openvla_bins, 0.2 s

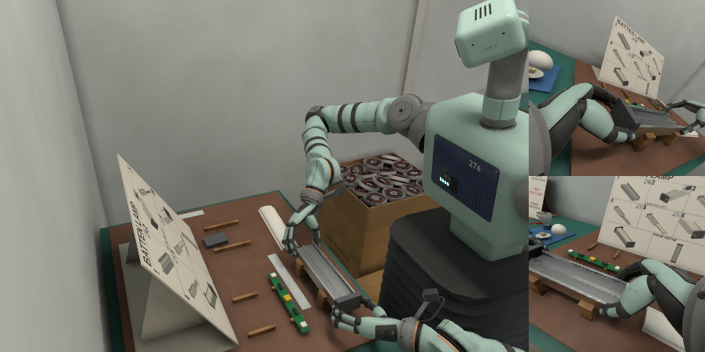R 102 178 1012, 22 97 -6, -93 19 -33, 47, tips 12 10 105, 17 69 105, 3 70 105. L 177 268 857, -37 -22 90, 92 -17 34, 53, tips 13 -8 105, 16 -73 105, 3 -73 105. Base. Camera 1532, 0 -87 -49

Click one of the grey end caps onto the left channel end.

128 128 128 128 128 128 104 128 128 128 128 128 128 128 128 128 128 127 129 128 128 128 122 128 128 128 128 128 128 128 128 128 128 128 128
